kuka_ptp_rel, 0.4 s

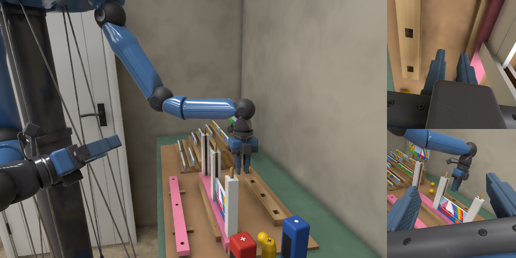R joints 26 -8 104 96 -104 69, 404 -135 374, 21 98 7, 85 -22 48, 94. L joints 8 27 66 0 -93 -58, 592 286 172, 0 0 -100, -77 -64 0, 20. Torso joints 841. Base. Camera 873 -496 581, -50 81 -29, 86 52 -3

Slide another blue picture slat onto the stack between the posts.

R: PTP_REL {A1 -0.33, A2 0.26, A3 -0.34, A4 -0.14, A5 0.32, A6 -0.02}
L: PTP_REL {A1 12.36, A2 -8.18, A3 12.39, A4 0.02, A5 -4.31, A6 -12.37}
